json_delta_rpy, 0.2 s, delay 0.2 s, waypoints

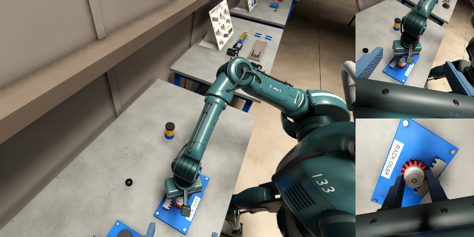R 413 64 75, -1 2 -100, 89 45 0, 40. L 397 224 326, 3 -90 -44, -99 -8 9, 110. Base. Camera 419 303 736, 10 -67 -74, -97 -23 7

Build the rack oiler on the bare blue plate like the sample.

{"right": {"position": {"x": 12.2, "y": -32.3, "z": 32.6}, "rotation": {"roll": -0.1, "pitch": -1.2, "yaw": 19.1}}, "base": {"forward": -0.5, "left": 0.0, "turn_left": 0.0}}
